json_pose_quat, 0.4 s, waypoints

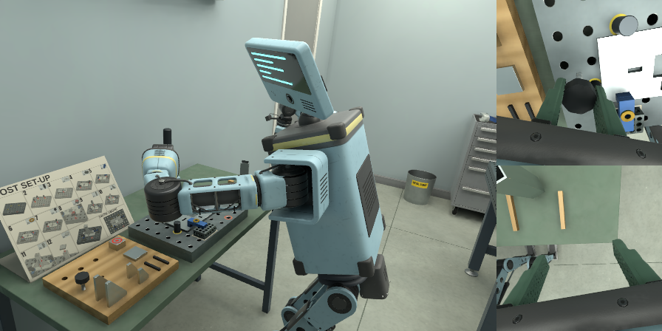R 346 -436 207, 14 2 -99, 14 -99 0, 81. L 526 198 109, 0 1 -100, -42 -91 -1, 34. Base. Camera -217 1086 719, 40 -85 -35, -89 -45 6
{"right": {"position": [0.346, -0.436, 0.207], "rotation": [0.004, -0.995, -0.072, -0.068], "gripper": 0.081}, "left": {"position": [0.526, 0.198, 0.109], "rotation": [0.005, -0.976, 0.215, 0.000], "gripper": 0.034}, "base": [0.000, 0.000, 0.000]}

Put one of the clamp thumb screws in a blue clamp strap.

{"right": {"position": [0.346, -0.436, 0.208], "rotation": [0.004, -0.995, -0.072, -0.069]}, "left": {"position": [0.524, 0.052, 0.124], "rotation": [0.003, -0.976, 0.216, -0.001], "gripper": 0.025}}
